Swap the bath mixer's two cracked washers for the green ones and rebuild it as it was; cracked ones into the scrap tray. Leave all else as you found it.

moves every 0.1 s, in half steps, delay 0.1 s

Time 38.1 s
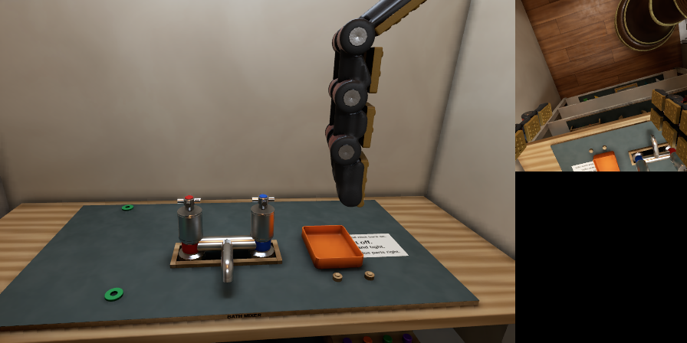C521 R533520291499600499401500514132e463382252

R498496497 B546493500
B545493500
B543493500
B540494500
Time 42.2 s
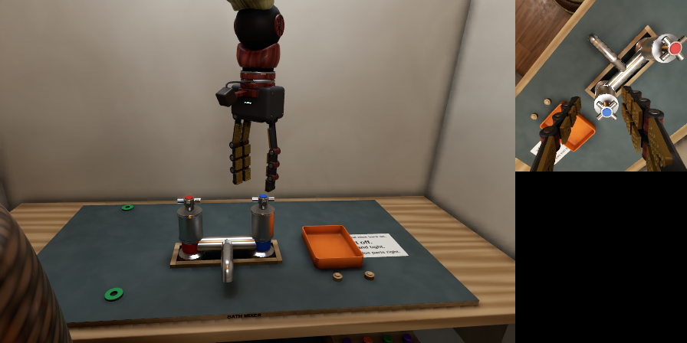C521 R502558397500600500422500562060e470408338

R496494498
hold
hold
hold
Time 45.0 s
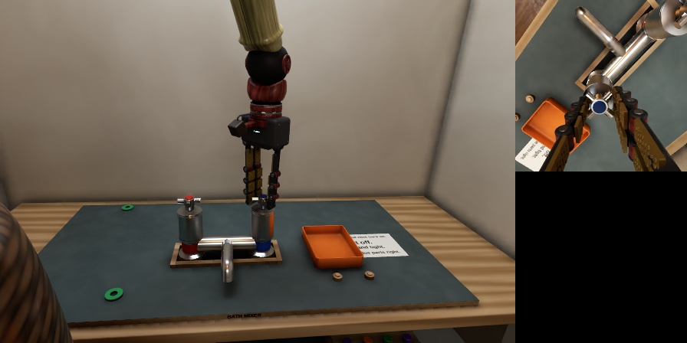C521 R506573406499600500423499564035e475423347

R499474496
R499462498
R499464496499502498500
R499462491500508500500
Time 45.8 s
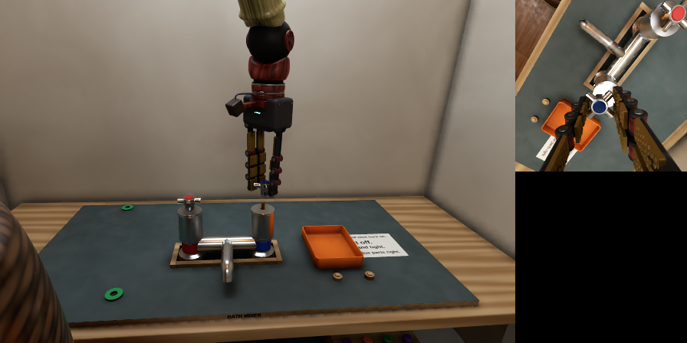C521 R507563401500600500433500574035e473414342

R511514433500538500500
R509534438498538501500
R508550447498538501500
R506564458499538498500
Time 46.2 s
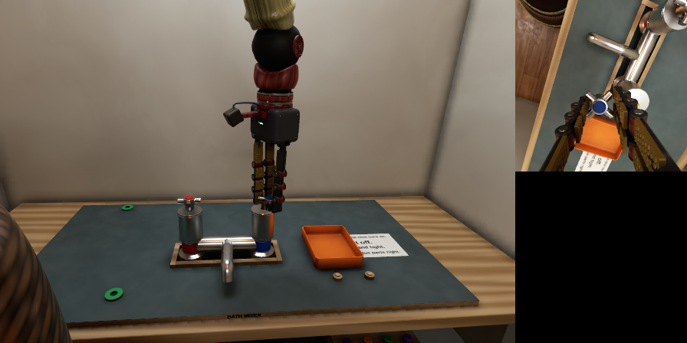C521 R509568389499600500454499589035e476412337

R504572466499540498500
R502578474500538500500
R501582480502538499500
R500584486502538499500
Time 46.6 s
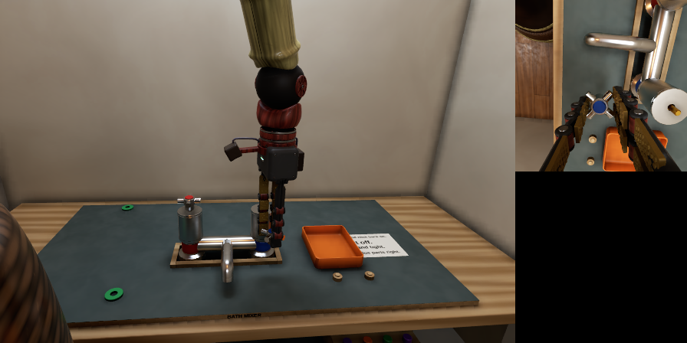C521 R511583383499600500480500598035e481421340

R498582489502536499500
R498568494502530499500
R497554495502524499500
R496534498
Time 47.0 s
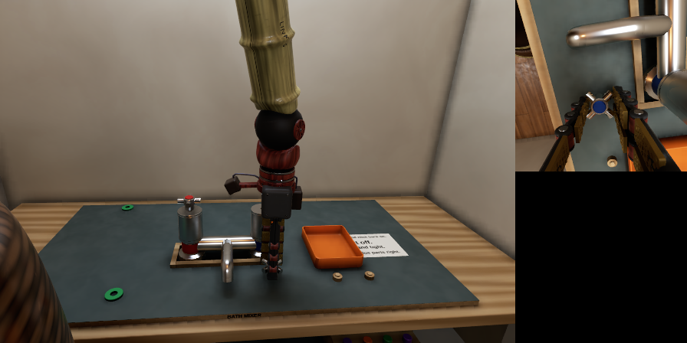C521 R511599381500600500503500600035e485434344

R497522499500504500519
R499508498
R499502498
hold
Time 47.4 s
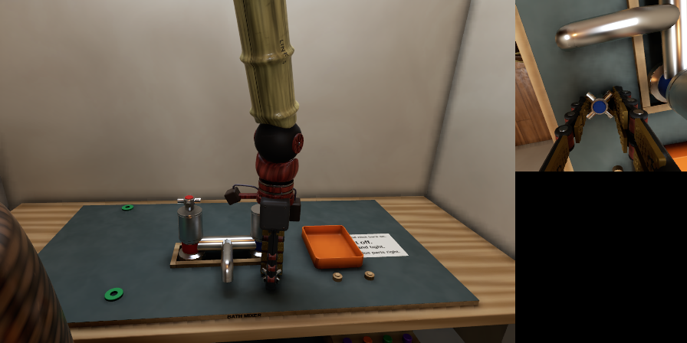C521 R511604381500600500507500600037e487439346

hold
hold
hold
hold
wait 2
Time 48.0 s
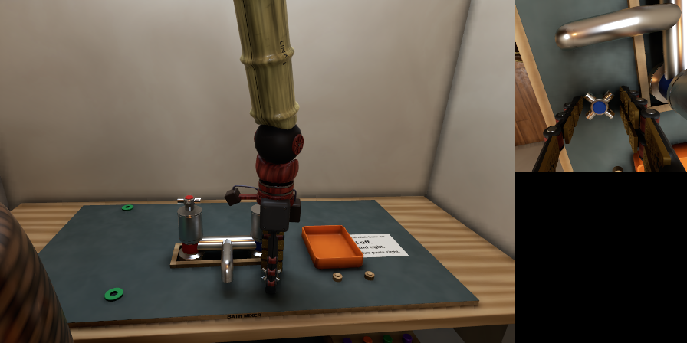C521 R511604381500600500507500600054e487439346

R496494498
hold
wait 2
R499478498
R499456498502502499514
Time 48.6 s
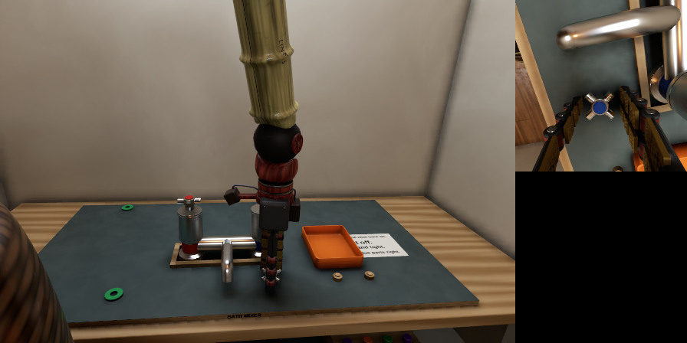C521 R511604381500600500507500600054e486439346

R500430500502514499500
R497418499500526500500
R497404507500534500500
R496398512498536501500
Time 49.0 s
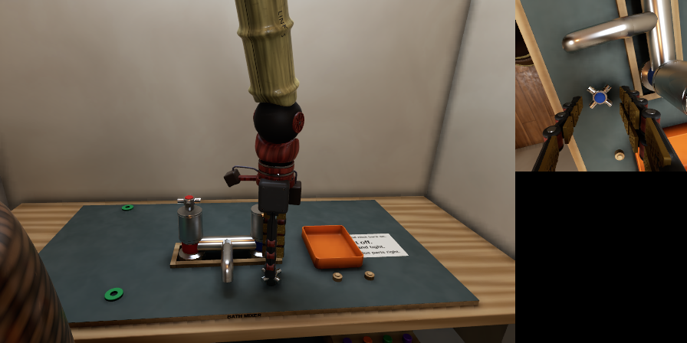C521 R511593381500600501515499599057e484429342

R494394521498538501500
R492396532498538501500
R490406550500536500500
R485422568500532500500
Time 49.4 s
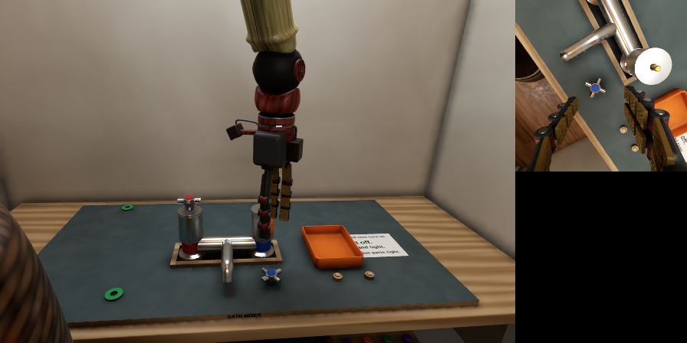C521 R510573385500600500540500592068e478415337

R483456583500530500500
R484488588499526503500
R486522565499524503500
R491532537501520502500
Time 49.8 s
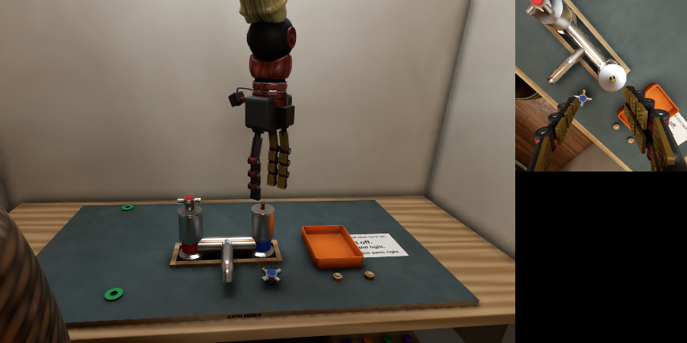C521 R507563400500600500559500581068e474414341

R494526509502512499500
hold
hold
R498496497
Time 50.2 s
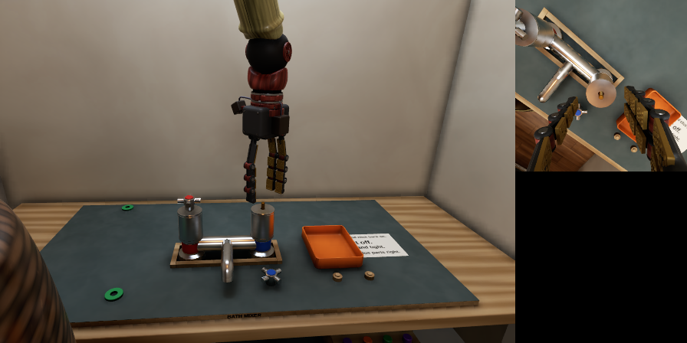C521 R506568406500600500566500575068e474419345

hold
hold
hold
R499496498
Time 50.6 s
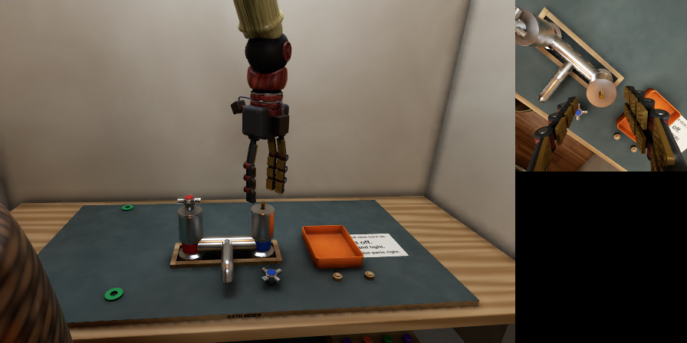C521 R506568406500600500566500575068e474419345

R499496498
hold
hold
R496528498
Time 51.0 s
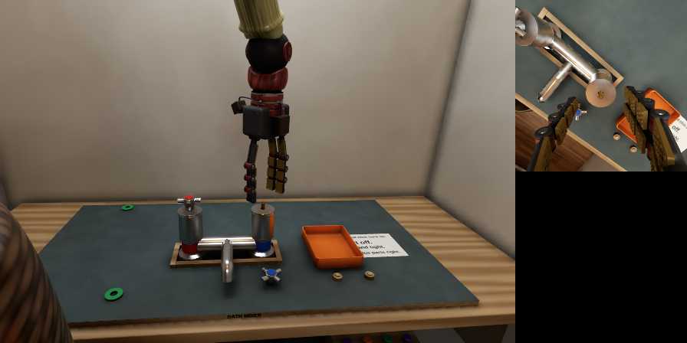C521 R507568406500600500566500575068e474419345

R496560498
R495580496
R497570499
R498542497
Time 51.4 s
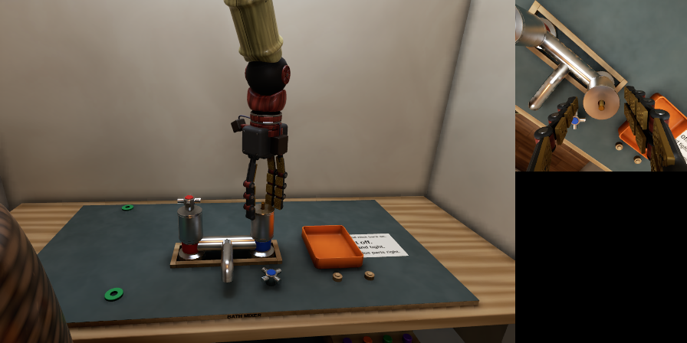C521 R506580406500600500566500575068e476426349

hold
hold
R498494497500500500460
R497496499500500500460
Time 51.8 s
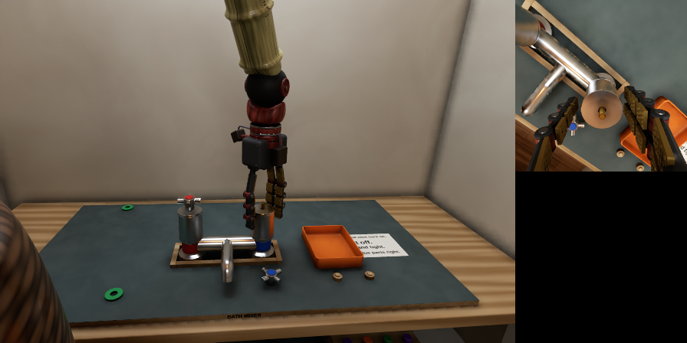C521 R506584405500600500566500575068e477430350

R498498501500500500460
hold
R498496497500500500460
R498494497500500500460
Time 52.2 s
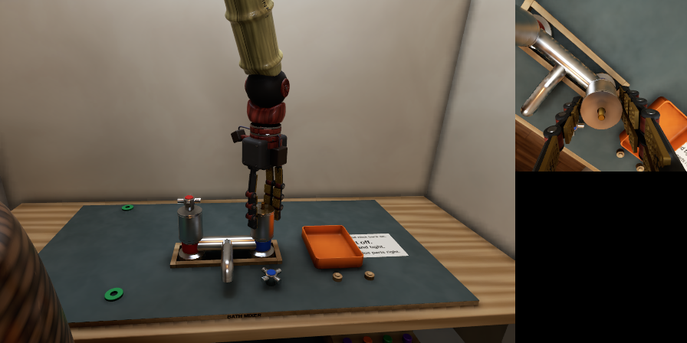C521 R506584406500600500566500575052e477430351

R498496497500500500490
R499496498500500500490
R497496499502500499490
hold
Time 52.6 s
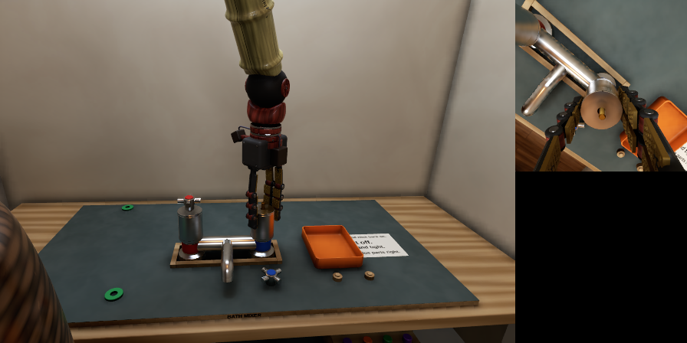C521 R506584406500600500566500575051e477430350

R496496498500500500500
hold
R499496498
hold
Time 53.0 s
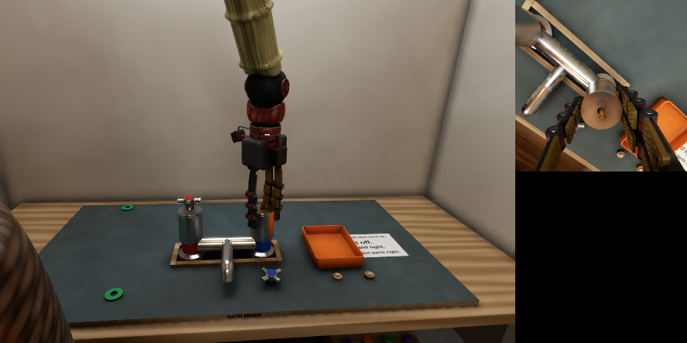C521 R506584406500600500566500575051e477430350

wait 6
R498494497
hold
R498494497
hold
